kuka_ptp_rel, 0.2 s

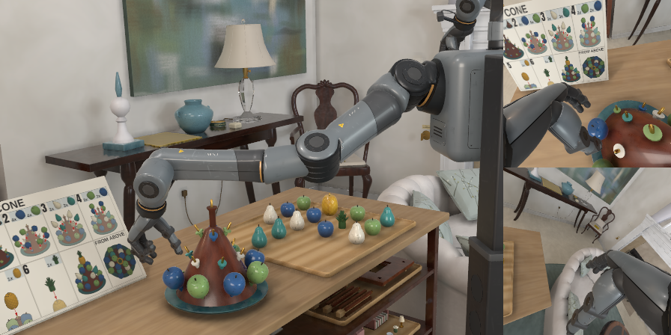R joints 84 56 -43 99 -111 99 -126, 545 -64 505, 0 0 -100, 100 0 0, 96, tips 17 -13 122, 29 106 123, 6 107 125, -18 107 121. L joints -38 49 66 55 74 -76 -6, 12 802 141, 19 -42 -89, -40 -86 32, 62, tips 16 -7 124, 27 -85 125, 6 -86 125, -13 -40 66. Torso joints 750. Base. Camera -1316 632 645, 97 -3 -23, -4 -100 -4

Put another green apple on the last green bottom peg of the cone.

R: PTP_REL {A1 0.09, A2 -0.19, A3 -0.11, A4 -0.19, A5 -0.09, A6 0.00, A7 -0.02}
L: PTP_REL {A1 -3.55, A2 0.60, A3 3.51, A4 5.46, A5 0.98, A6 -3.92, A7 2.16}
L: GRIP(62.6)
